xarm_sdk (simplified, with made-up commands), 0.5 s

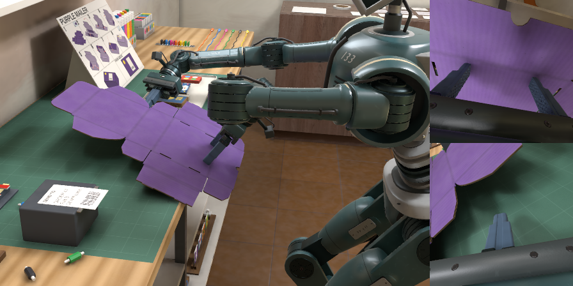R 666 -211 38, 32 84 -44, 93 -36 0, 0. L 431 1 8, 59 0 -81, 0 100 0, 98. Base. Camera 233 1296 615, 13 -90 -41, -99 -16 3
right.set_servo_cartesian([665.8, -210.6, 38.1, -179.7, -63.7, 68.8])
right.set_gripper_position(0)
left.set_servo_cartesian([431.2, 1.2, 8.2, 179.7, 36.2, 179.6])
left.set_gripper_position(758)
base.move(0.0, 0.0, 0.0)

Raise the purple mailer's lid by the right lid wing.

right.set_servo_cartesian([674.3, -137.1, 20.7, -179.1, -68.2, 73.1])
left.set_servo_cartesian([431.9, 0.8, 14.0, 179.3, 36.3, 179.5])
base.move(0.2, 0.0, 0.0)
